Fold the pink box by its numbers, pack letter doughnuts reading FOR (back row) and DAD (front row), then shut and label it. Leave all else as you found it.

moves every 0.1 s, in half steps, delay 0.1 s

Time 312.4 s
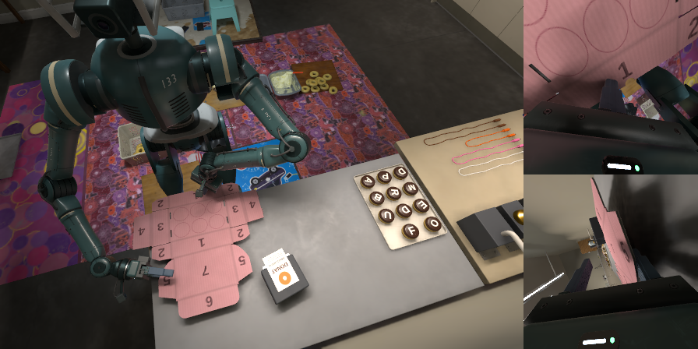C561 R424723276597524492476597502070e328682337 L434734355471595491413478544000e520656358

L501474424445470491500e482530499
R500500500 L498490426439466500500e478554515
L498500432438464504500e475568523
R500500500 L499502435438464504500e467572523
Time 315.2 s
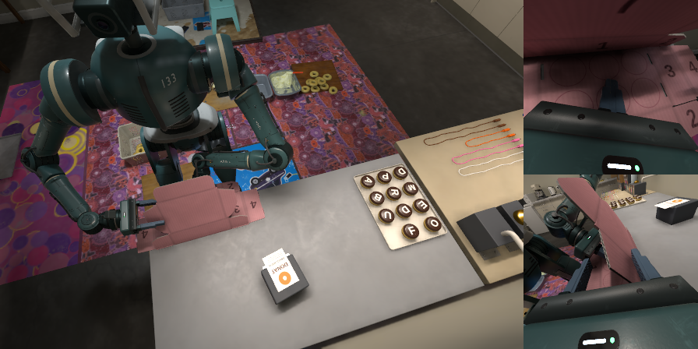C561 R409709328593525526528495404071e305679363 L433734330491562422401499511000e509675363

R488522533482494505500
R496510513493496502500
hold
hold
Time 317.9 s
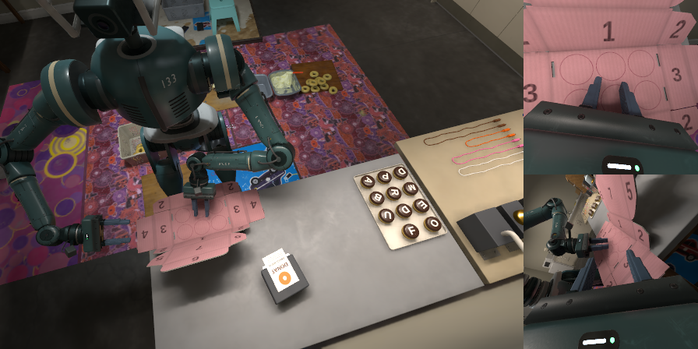C561 R382710311594533513489562422050e293662362 L436731329498580440400499501037e511670360

R478534607506516520460 L517506497551478505500
R478540604506516520500 L514506497551478505500
R482558597506514520500e488460516 L514508497551478505500
R484572587503514520500e495508537 L513510498548480505500
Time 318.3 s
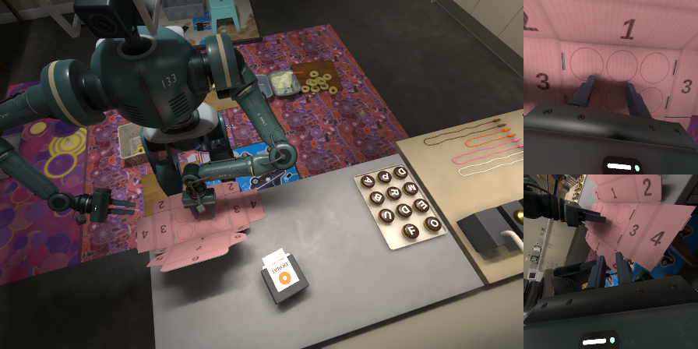C561 R378717333588547503470561427014e285641366 L440731328502596473401498485054e512666357

R489570564500512514500e497534552 L508522500534484505500
R492558543500508511500e501536545 L504534501521490504500
R496534521e502522524 L503538503
L501530501
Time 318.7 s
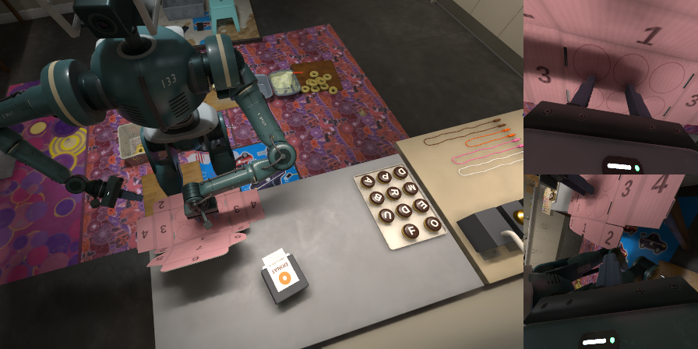C561 R375731348582556496457558431000e285645375 L442735328500600499404500473054e510667356

L501528501
hold
hold
hold
hold
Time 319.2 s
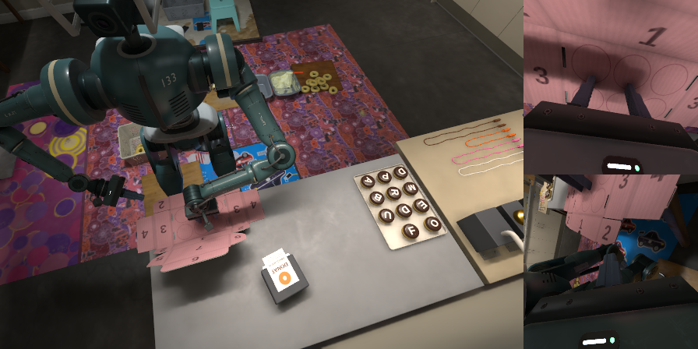C561 R375732349582557496457558431000e285646376 L441735328500600500404500473054e510667357

R500500497
R498500496500502500500
hold
hold
hold
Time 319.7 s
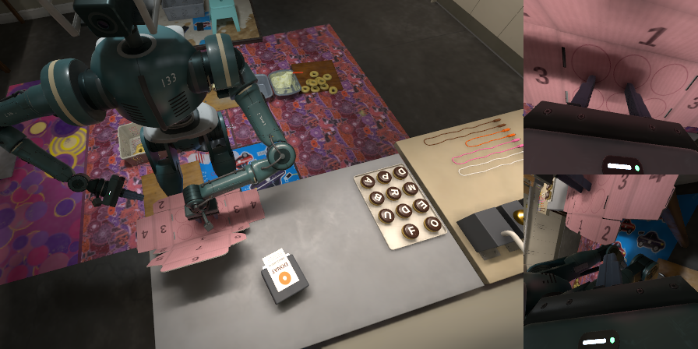C561 R375732349582557496456558431000e285646376 L441735328500600500404500473054e510667356

R506508494
R513518490501498501500
R517532485501496501500
R518540484
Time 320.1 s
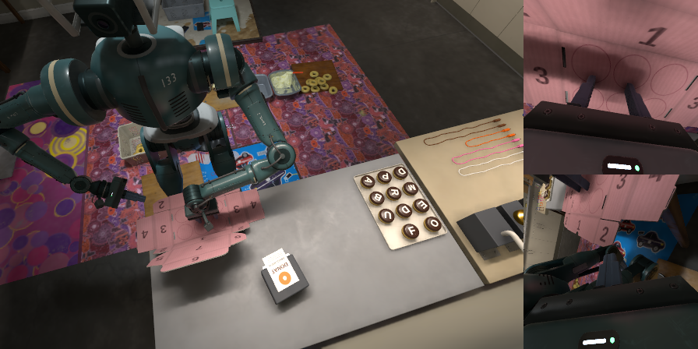C561 R376735348582557497457558431000e285648376 L441735328500600500404500473054e510667356

R515546490500498500500
R515546495
R534530505
R555510511
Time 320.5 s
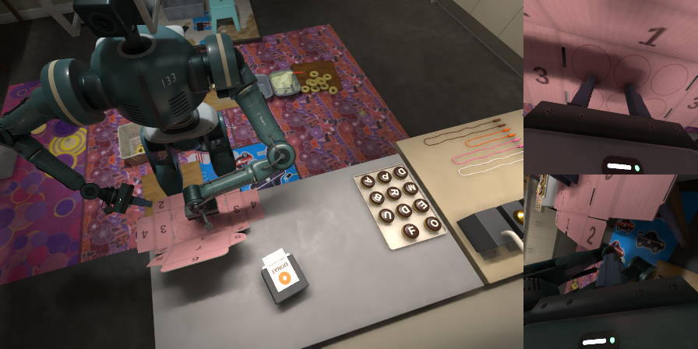C561 R380744346582557498458558430000e289659377 L441735328500600500404500473054e510667356

R565500516e516524469
R568500515
R558500511501500501500
R553496509
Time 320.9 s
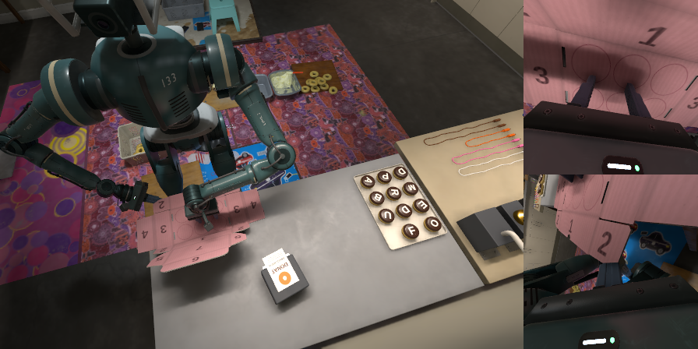C561 R394744350582557498458558430000e293665372 L441735328500600499404499473053e510667356

R545492505e516512463
R537470499501500499500e505506489
R528448494501500496500
R522448488500500492500
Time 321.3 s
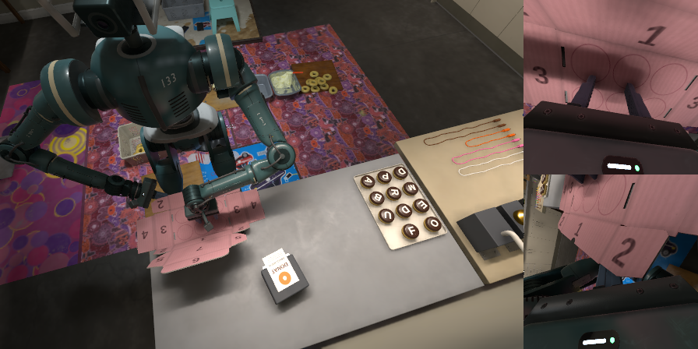C561 R403740352582557498459558430000e296668365 L441735328500600499404500473053e510667356

R522458485500500486500
R522464485500500483500
R522466485501500482500
R529466478501500482500
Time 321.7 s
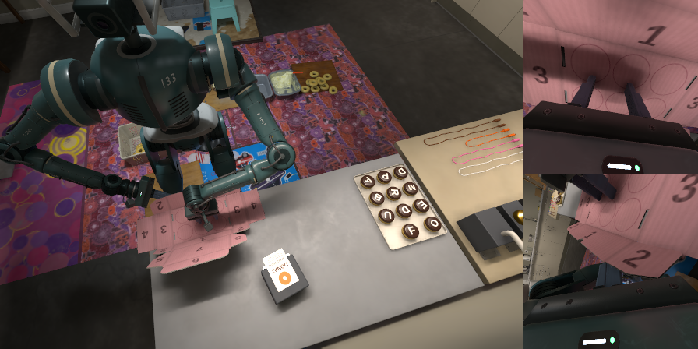C561 R406731349587549498464562430000e295665364 L441735328500600499404500473053e510667356

R536464460498500484500 L502528504
R543474444498500490500
R544492437
R541506442
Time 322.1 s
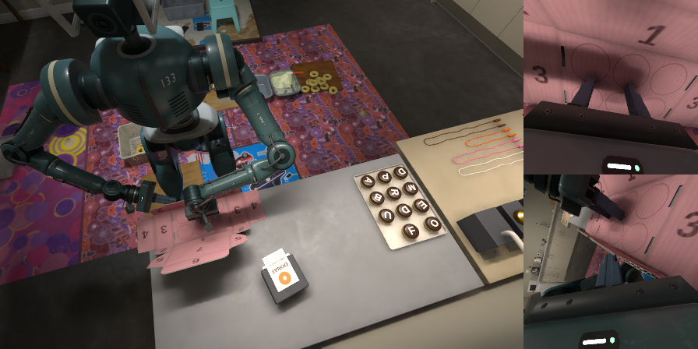C561 R412726341591542498469564430000e297670365 L442735327500600499404500473053e510667356

R524516451
R512514467
R505508483499502499500
R500498497
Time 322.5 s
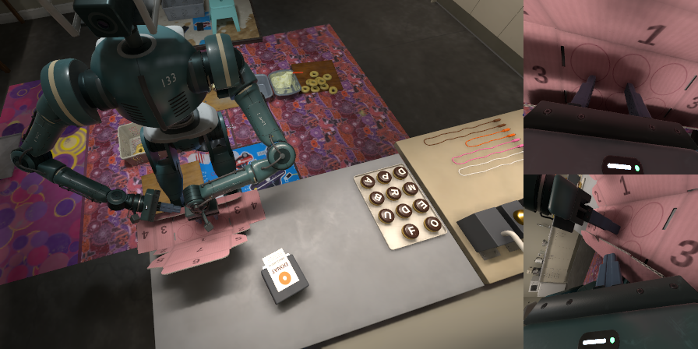C561 R416728335591541498469564430000e302675361 L442735327500600499404500473053e510667356

R495488514
R481488537
R465494557e467470538
R442502558514500508500
